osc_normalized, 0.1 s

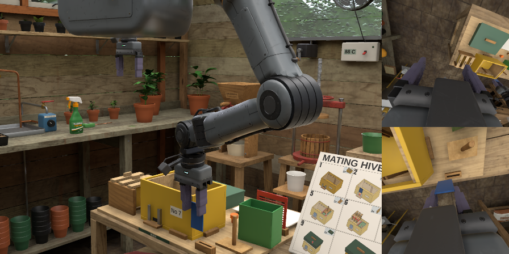R 135 -109 933, 8 1 -100, -9 -100 -1, 43. L 432 456 1264, 0 0 -100, 0 -100 0, 94. Base. Camera -721 -776 1338, 77 61 -17, 62 -78 1

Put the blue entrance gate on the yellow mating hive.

[0.007, 0.136, 0.044, 0.009, 0.000, 0.000, 0.30, 0.000, 0.000, 0.000, 0.000, 0.000, 0.000, -1.00, 0.000, 0.000, 0.000]
